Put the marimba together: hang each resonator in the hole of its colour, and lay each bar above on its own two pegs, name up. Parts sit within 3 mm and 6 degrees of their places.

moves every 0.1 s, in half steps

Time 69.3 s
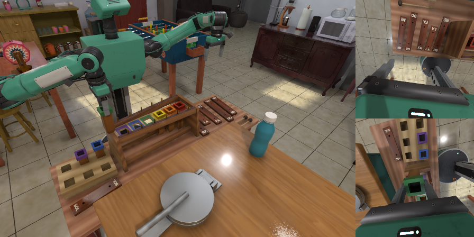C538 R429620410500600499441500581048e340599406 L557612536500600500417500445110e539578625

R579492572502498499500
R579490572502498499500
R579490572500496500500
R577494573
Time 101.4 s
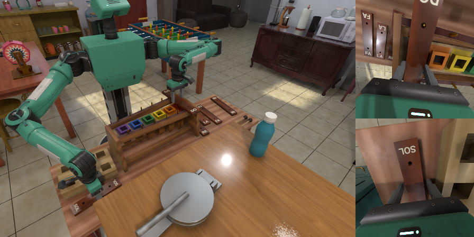C538 R415701362500600500433500574063e336637410 L502652478500600500421500439048e557599553

R500506500 L498506501
R500504500
hold
L501498502
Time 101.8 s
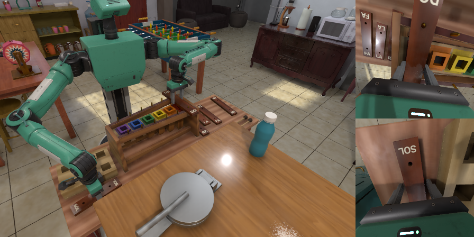C538 R415702361500600500433500574063e336637410 L502653478500600500421500439048e557600553

hold
hold
R499498503500500500477 L499500503500500500510
L499500503500500500506
hold
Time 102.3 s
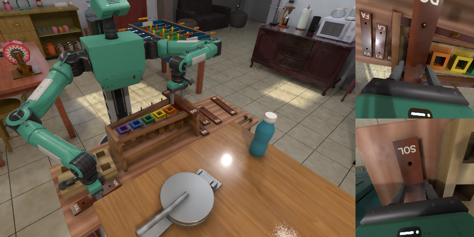C538 R415702362500600500433500574048e336637410 L502653478500600500421500439058e557600553

hold
hold
hold
R498488501 L499488503
R498472501 L499474503
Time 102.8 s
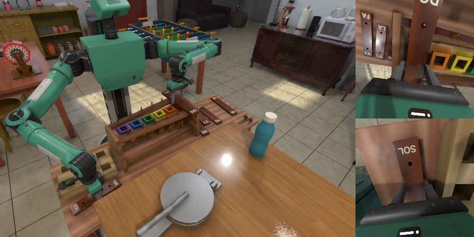C538 R415701361500600500433500574048e336637410 L502651478500600500421500439054e557599553

R501446502 L507458508
R501418502 L516444516
R499398503 L532450528500502500500
R499390503 L548474539
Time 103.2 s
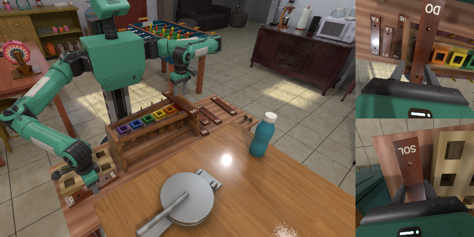C538 R415684361500600500433500574048e334631409 L507642481500600500420500440054e557596558

R500388504 L561506550500502500500
R505388509 L572530556500504500500
R508394518500494500500 L576544560500504500509
R514402529500484500500 L576546560502504499500
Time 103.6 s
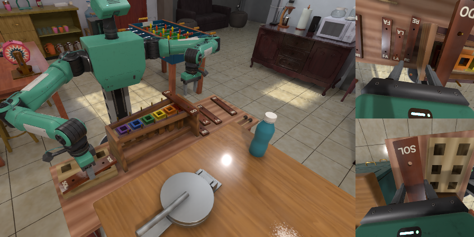C538 R416661364500600500431500572048e335622408 L523649493500600500419500442063e559602576

R517420537500474500500 L574548559502504499500
R519440540500468500500 L574548559500504500500
R521456544500464500500 L575548558500504500500
R523464547502464499500 L575546558499504498500
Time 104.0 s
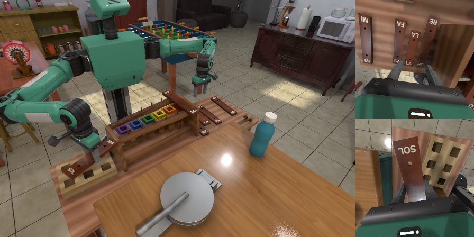C538 R421649373500600499415500553048e336617407 L539659505499600500417500444063e557607595

R524470549500464500500 L573546557499504498500
R525476550500462500500 L574546559
R524482553500462500500 L574546559502504499500
R524486553500464500500 L573546557502504499500
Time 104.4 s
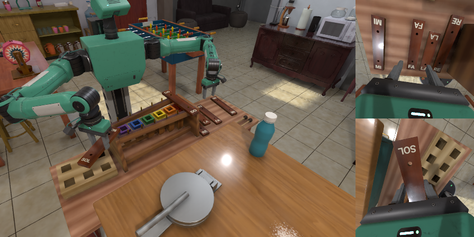C538 R426645384500600499404500527048e339616406 L555670518500600501415500447063e553610610

R526488552500464500500 L573546557500504500500
R527490554502464499500 L574546556499504498500
R525492555500464500500 L574546556499504498500
R525492555500464500500 L572546556499504498500
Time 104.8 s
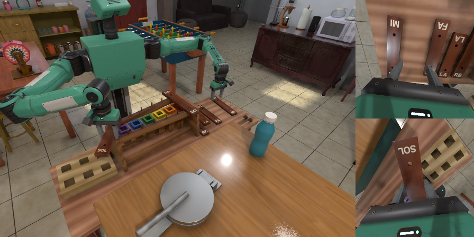C538 R432643394500600499400500504048e343616406 L570679529500600500414500449063e549611619

R525490555500464500500 L569548555
R524490553500464500500 L565548552502502499500
R524492553500462500500 L556544544
R526492552500462500500 L538536529
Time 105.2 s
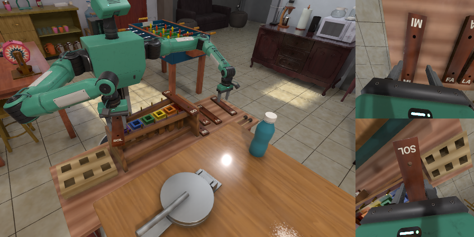C538 R438642405500600499403500476048e349615405 L584690540500600501413500451063e547612622

R524492553502464499500 L521524516499500498500
R524492553502464499500 L507512508
R527494558500464500500 L500504504
R530494564500466500500
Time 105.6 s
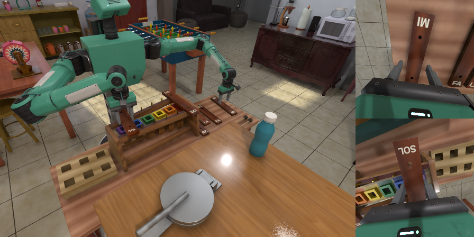C538 R445641419500600500415500447048e356615405 L587694542500600501413500451063e547612622

R531498565500474500500
R527502558500484500500
R519506545
R513510530
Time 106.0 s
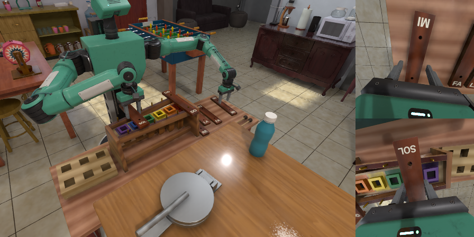C538 R450642429500600499421499439048e365615405 L587694542500600501413500451063e547612622

R505510516
R500506507
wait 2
R497498499
hold
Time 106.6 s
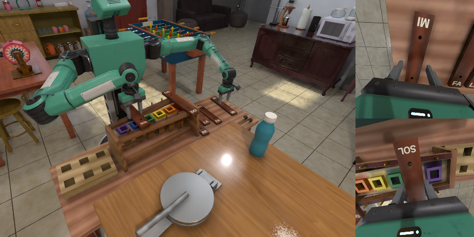C538 R451643431500600500421500439048e366616406 L587694542500600501413500451063e547612622

hold
R497500499 L497500499
R497504499 L497504499
R498506501 L498506501
R498506501500498500500 L498508501
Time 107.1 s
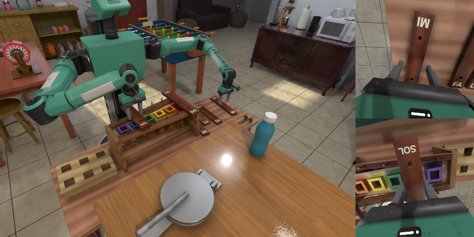C538 R451644431500600500421500439048e366617406 L587695542500600501413500451063e547612622

R497508502 L496508500
R496508500 L496508500
R497508499 L498508501
R498508501 L498508501
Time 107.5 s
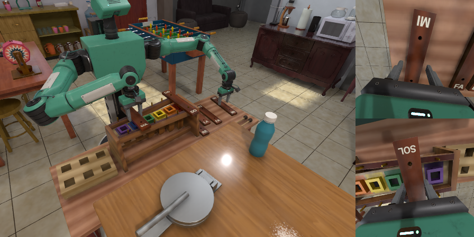C538 R451647431500600500421500438048e366618406 L587698542500600501413500451063e548613621

R498508501 L497508499
R497506502 L497508499
R497506502 L498508501
R498508501 L498506501
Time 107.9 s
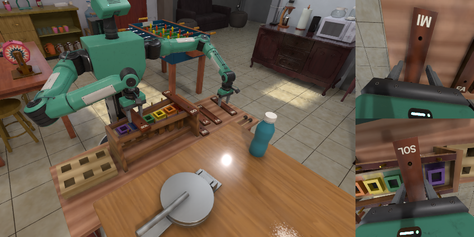C538 R451649431500600500421500438048e366619406 L587700542500600501413500451063e548613620

R497508499 L497506499
R497508499 L497508499
R497506502 L497508499
R497506502 L497506499
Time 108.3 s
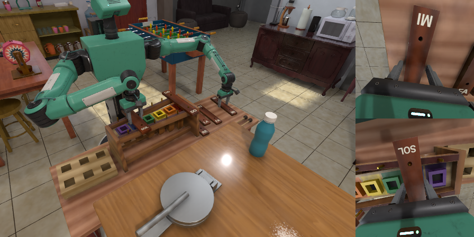C538 R451651431500600500421500438048e365621406 L587702542500600501413500451063e548613620

L498504501
R498500501
R498498501
hold
hold
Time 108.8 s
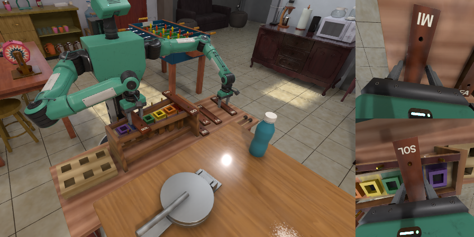C538 R451652431500600500421500438048e365621406 L587703542500600501413500451063e548614619

R497500499502500499510 L497496499500500500477
R497500499500500500506
R497500502500500500500
hold
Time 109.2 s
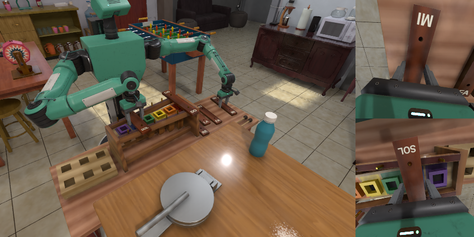C538 R451652431500600500421500438058e365621406 L587703541500600501413500451048e549614619

R498498501
R497498499 L498498501500500500491
hold
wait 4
R498490501 L497490502
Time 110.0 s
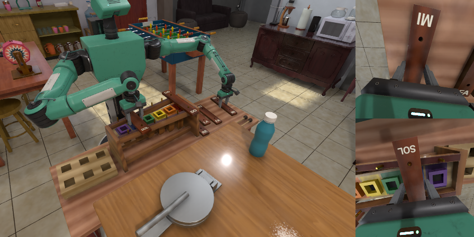C538 R451652431500600500421500438054e365621406 L587703541500600501413500451048e549614619

R496474500 L496474500
R484458496 L490448494
R466446485 L481422488
R444450472 L466410478
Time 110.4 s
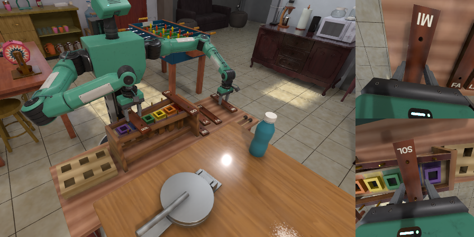C538 R449645430500600500421500438054e363617405 L585694540500600501413500451048e547612622

R422466462 L451412464500498500500
R408482456500500500540 L437426451
R403490452500500500540 L427440443500498500500
R403492452500500500540 L424450440500496500500
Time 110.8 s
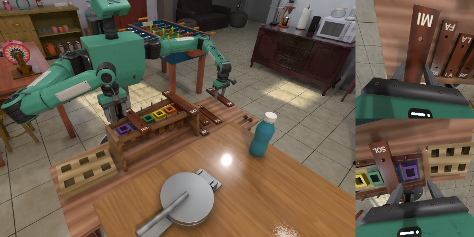C538 R433640422500600500421500438067e344616406 L575679532500600501414500450048e548611620

R401492453500500500532 L422454441
R401492453 L421454439498498501500
R400494452 L421454439498498501500
R400492452 L421454439500496500500
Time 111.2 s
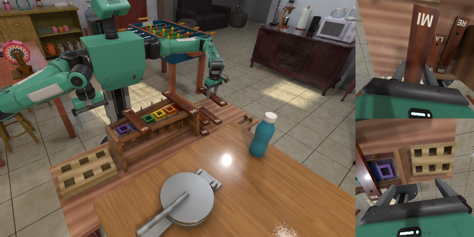C538 R412638411501600500421501438110e322616411 L559669519500600500415500447048e552612611

R403492452 L421454439500496500500
R403492452 L421456439
R404492454 L421456439498498501500
R409492455 L421456439500496500500
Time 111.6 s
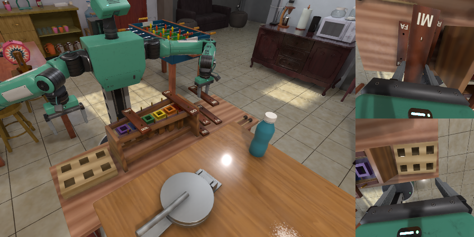C538 R389637399501600500421501438110e303614419 L539659504500600500416500445048e557613595

R420494461 L423454438
R440496472498500501500 L423454438500498500500
R466496485 L422454441498498501500
R485496495 L422454441498496501500
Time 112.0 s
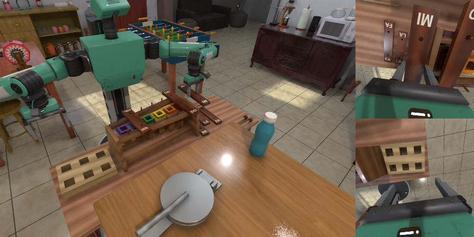C538 R376636393500600500421500438110e294613425 L523649490501600500418501443048e560611574

L424456440
R498498501 L424456440500498500500
L422454441500498500500
L422454441498496501500
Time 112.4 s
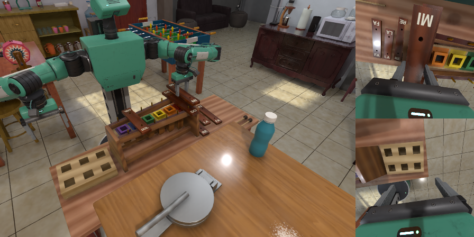C538 R375636392500600500421500438110e294613426 L506640477501600500419501441048e557607551

L422456441
R500498504 L422460441498498501500
L421466439500498500500
L425484442
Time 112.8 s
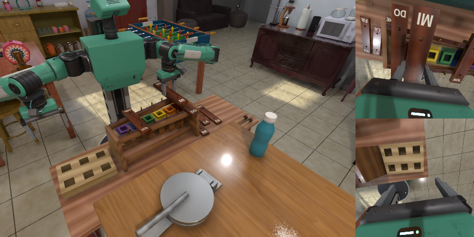C538 R375636393500600500421500438110e294613426 L491633465500600500420500440048e549602530

L433510449498498501500
L450532462
L471546478
L485546490
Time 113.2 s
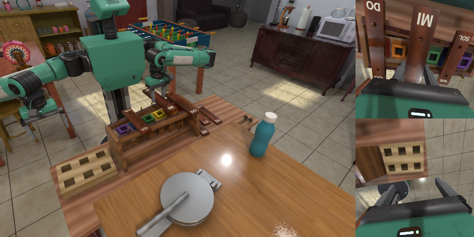C538 R375636392500600500421500438110e294613426 L477638454500600500421500439048e542604518

L495534499
L499520503
L501510502
hold
